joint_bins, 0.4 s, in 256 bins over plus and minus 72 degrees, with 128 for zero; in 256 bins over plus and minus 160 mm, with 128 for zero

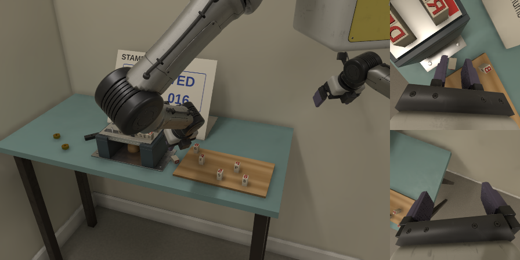R joints -33 1 -24 134 -24 -69 20, 262 -121 961, 57 0 -82, 0 -100 0, 94. L joints -18 50 -33 105 -9 -47 -102, 311 388 826, 55 17 -82, 29 -96 0, 29. Torso joints 536. Base. Camera -592 498 1422, 84 -17 -52, -20 -98 0

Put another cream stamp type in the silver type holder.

128 128 128 128 128 128 128 255 129 125 127 122 126 131 128 79 128 128 128 128
